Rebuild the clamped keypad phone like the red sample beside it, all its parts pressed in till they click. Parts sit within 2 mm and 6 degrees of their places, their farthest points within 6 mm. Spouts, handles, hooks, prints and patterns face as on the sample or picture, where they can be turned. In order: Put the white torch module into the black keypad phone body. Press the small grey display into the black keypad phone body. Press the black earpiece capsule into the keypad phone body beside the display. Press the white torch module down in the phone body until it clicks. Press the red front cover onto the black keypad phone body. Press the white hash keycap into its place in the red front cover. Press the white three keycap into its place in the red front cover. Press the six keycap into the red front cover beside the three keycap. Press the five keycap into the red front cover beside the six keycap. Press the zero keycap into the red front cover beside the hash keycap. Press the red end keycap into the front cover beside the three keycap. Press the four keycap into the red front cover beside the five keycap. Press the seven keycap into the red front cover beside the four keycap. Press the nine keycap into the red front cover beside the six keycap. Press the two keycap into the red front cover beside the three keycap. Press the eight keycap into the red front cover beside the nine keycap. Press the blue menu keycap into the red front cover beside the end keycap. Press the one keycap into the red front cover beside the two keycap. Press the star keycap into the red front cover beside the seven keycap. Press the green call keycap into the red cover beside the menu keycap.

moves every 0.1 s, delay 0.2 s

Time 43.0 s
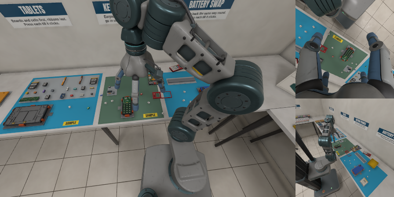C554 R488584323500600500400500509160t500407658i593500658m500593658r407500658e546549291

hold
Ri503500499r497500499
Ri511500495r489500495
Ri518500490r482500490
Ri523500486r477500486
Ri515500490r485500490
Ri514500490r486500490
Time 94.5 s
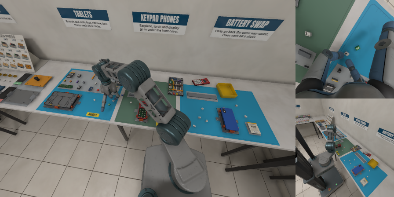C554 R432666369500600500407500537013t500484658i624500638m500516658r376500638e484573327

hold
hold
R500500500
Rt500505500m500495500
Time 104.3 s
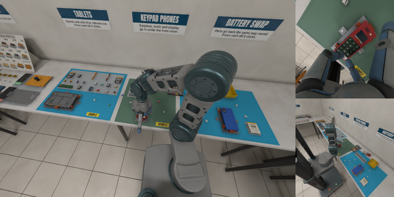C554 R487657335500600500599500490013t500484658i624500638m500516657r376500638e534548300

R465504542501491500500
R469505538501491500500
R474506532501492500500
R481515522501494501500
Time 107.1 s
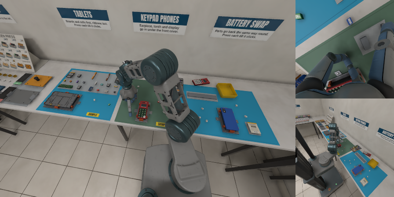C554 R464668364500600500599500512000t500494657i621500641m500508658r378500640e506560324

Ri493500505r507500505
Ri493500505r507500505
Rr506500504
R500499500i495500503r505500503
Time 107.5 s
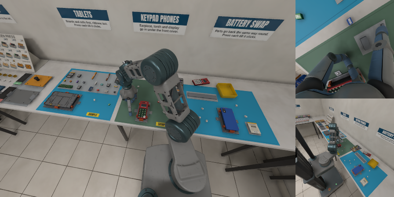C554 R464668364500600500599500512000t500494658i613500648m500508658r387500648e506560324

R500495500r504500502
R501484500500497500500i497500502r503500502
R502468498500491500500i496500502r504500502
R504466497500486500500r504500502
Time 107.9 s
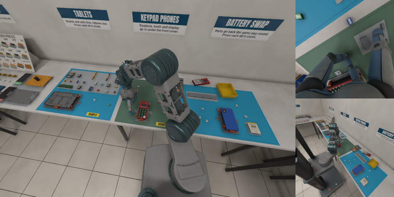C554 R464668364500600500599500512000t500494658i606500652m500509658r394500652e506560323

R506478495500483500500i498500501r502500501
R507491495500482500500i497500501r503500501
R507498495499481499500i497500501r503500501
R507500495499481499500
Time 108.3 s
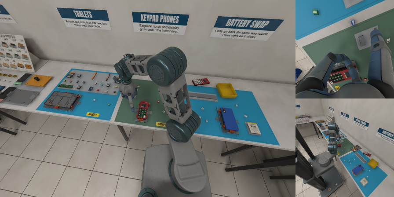C554 R466656363500600501595500530000t500494658i603500654m500509658r398500654e512556319

R506500495500481500500i496500502r503500501
R506500494500481500500
R507500494500481500500i498500501
R507500495500481500500
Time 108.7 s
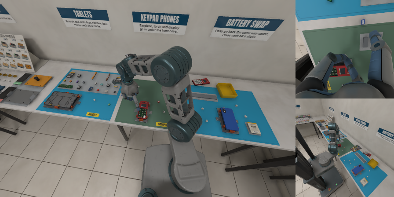C554 R469655361500600500583500556000t500494658i599500655m500509658r401500655e515555317

R507500495500481500500
R507500495500481500500
R507500495499482500500
R506500494499482500500
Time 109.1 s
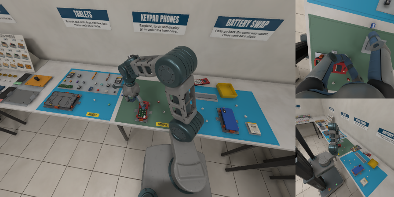C554 R471655358500600500563500577000t500494658i597500656m500509658r403500656e518554316

R506500494500481500500
R507500495500481500500
R507499495500481500500
R507500495500481500500
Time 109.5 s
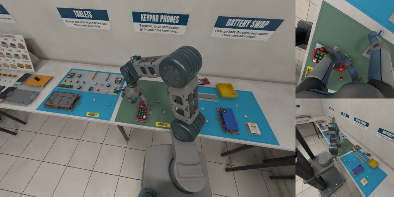C554 R474655356500600500539500592000t500494658i597500656m500509658r403500656e521553315

R507500494500481500500
R507500494500481500500
R507500495500481500500
R506500495500481499500
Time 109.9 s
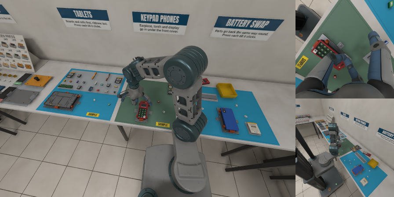C554 R477655354500600500511500599000t500494658i597500656m500509658r403500656e524552313

R506500495500482499500
R507500494500482500500
R507500494500481500500
R507499495499481500500
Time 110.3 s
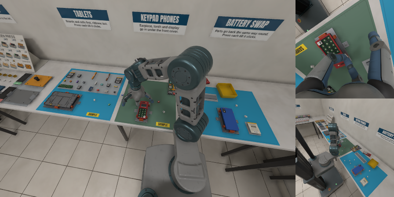C554 R480655352500600500483500599000t500494658i597500656m500509658r403500656e527552312

R507500495499481500500
R507500495500481500500
R506500494500481500500
R506500495500482500500
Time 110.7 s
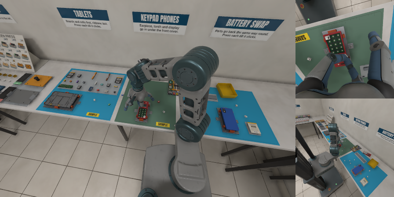C554 R483655349500600500456500590000t500494658i597500656m500509658r403500656e530551310

R507500495500482500500
R507500494500481500500
R507499495500481500500
R507500495500481500500
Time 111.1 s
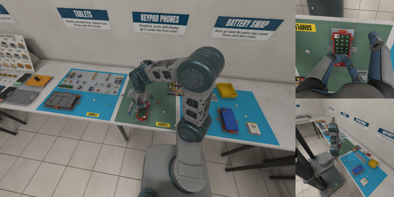C554 R486655347500600500430500571000t500494658i597500656m500509658r403500656e533550308

R507500495500481500500
R506500494500481500500
R507501494500481500500
R507503495500481499500
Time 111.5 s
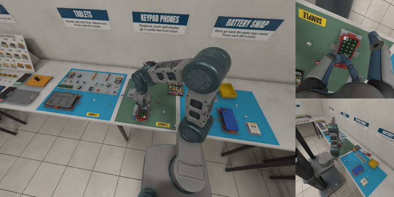C554 R489655345500600500414500551000t500494658i597500656m500509658r403500656e536550307

R506505496500482499500
R504506497500484500500
R502507498500489500500
R501505498500494500500
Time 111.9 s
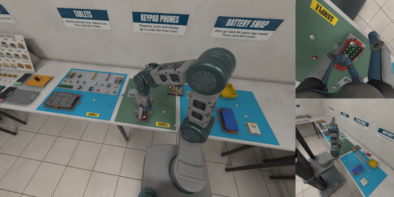C554 R492657343500600500403500525000t500494658i597500656m500509658r403500656e538550306

hold
R501500500
R501500500500500500500
hold
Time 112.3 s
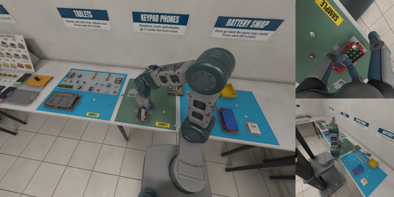C554 R492659342500600500401500514000t500494658i597500656m500509658r403500656e538550306

R500501500
R500503500
R500505501
R500505500
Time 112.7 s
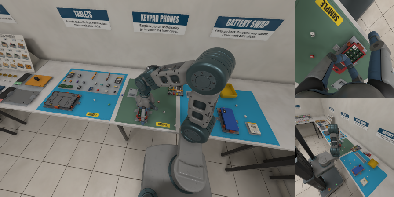C554 R492659342500600500401500514000t500494658i597500656m500509658r403500656e538550306

R501505500
R501505500
R500507500
R500511500
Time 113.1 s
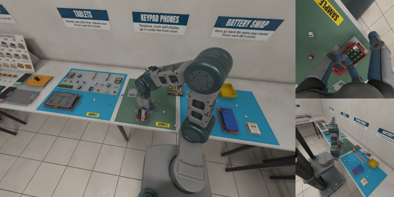C553 R492661342500600500401500514000t500494658i597500656m500509658r403500656e537550307

R500512500
hold
hold
R500506499
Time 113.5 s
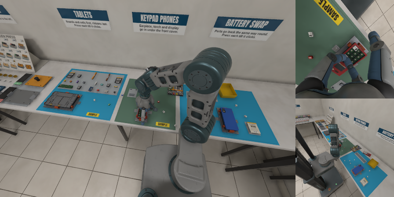C553 R492661343500600501401499514000t500494658i597500656m500508658r403500656e536550308

R501500499t500520487m500470479
R501499499t500514491i507500496m500477485r493500497
Rt500502496i515500491m500492494r482500490
Rt500494499i524500484m500503499r479500487
R500499500t500493501i519500487m500504500r483500488
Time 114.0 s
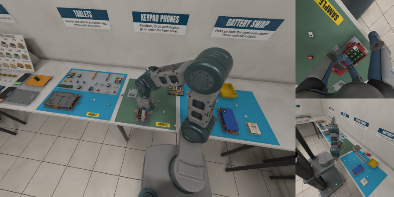C554 R493661342500600500401500514000t500494658i599500655m500509658r402500655e537550307

R500499500t500495501i513500490r488500490
Ri506500495
R500499500t500499500r496500496
R500498500m500501500
